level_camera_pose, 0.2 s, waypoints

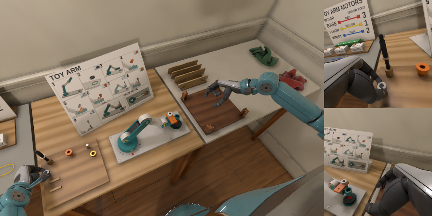R 257 587 484, -51 82 -26, -46 0 89, 29, tips 15 16 124, 15 77 125, 7 44 74. L -406 744 203, 24 90 35, 84 0 -55, 7, tips 15 -31 124, 15 -63 125, 7 -44 69. Base. Camera 771, 6 81 59, 100 -7 0
R564647371449582474454500589029t500500500i500500500m500500500 L398686301524590535584500445007t500500500i500500500m500500500 B500500500

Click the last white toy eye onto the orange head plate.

R564647371449582474454500589030 L398683301523591536583500445000t501489496i501511496m500500497
